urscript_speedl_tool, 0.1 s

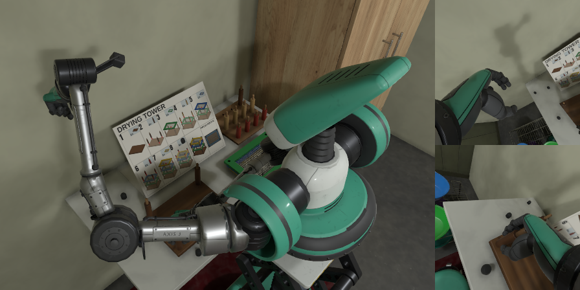R -108 1075 614, -4 100 -4, -99 -3 15, 20, tips 14 30 124, 24 65 126, 5 65 124, -10 43 56, -22 42 51. L -324 591 662, 0 100 -1, 70 0 -71, 48, tips 15 -16 124, 24 -78 125, 7 -78 125, -10 -40 66, -22 -39 60. Base. Camera 1139, 1 71 70, 100 -2 0

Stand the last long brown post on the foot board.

speedl(in_tool([0.000, 0.008, -0.113, 0.00, 0.00, 0.00]), a=5) # right
rq_move(163) # right
set_thumb([0.000, 0.000, 0.000]) # right
set_index([0.000, 0.000, 0.000]) # right
set_middle([0.000, 0.000, 0.000]) # right
set_ring([0.000, -0.010, 0.040]) # right
set_little([0.010, -0.010, 0.040]) # right
speedl(in_tool([0.000, 0.000, 0.000, 0.00, 0.00, 0.00]), a=5) # left
rq_move(128) # left
set_thumb([0.000, 0.000, 0.000]) # left
set_index([0.000, 0.000, 0.000]) # left
set_middle([0.000, 0.000, 0.000]) # left
set_ring([0.000, 0.000, 0.000]) # left
set_little([0.000, 0.000, 0.000]) # left
set_base([0.000, 0.000, 0.00])
